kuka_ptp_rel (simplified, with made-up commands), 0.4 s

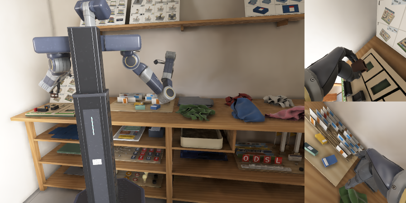R joints 94 46 -43 110 61 -102 -15, 352 -462 223, 0 0 -100, 100 0 0, 96, tips 15 -12 123, 21 106 124, 4 106 125, -13 107 122, -28 104 102. L joints 38 63 -54 53 1 -90 68, 607 496 136, -7 17 -98, -32 -94 -14, 35, tips 15 -21 124, 24 -70 125, 6 -71 125, -10 -43 56, -22 -42 51. Torso joints 557. Base. Camera -1102 -239 477, 96 -7 -26, -8 -100 -3

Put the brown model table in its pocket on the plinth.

R: PTP_REL {A1 0.08, A2 -0.07, A3 0.00, A4 0.09, A5 0.01, A6 -0.02, A7 -0.03}
L: PTP_REL {A1 -3.61, A2 3.07, A3 1.33, A4 -11.36, A5 -0.62, A6 2.96, A7 3.38}
L: GRIP(19.8)
